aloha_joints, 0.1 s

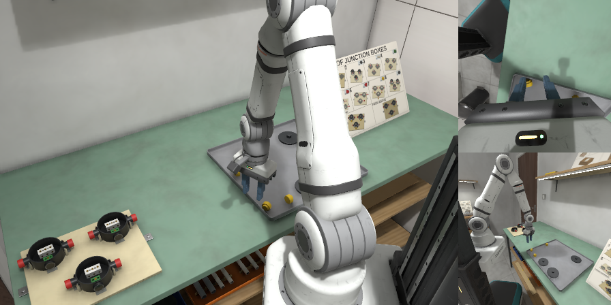R joints 64 26 136 1 18 54, 215 -323 93, 0 0 -100, 87 -48 0, 36. Torso joints 545. Base. Camera 189 457 824, 10 -79 -60, -99 -12 0
[1.125, 0.455, 2.379, 0.009, 0.306, 0.942, 0.33, 0.545, 0.000, 0.000, 0.000]

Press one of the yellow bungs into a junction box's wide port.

[1.236, 0.516, 2.348, -0.027, 0.273, 0.811, 0.33, 0.545, 0.000, 0.000, 0.000]
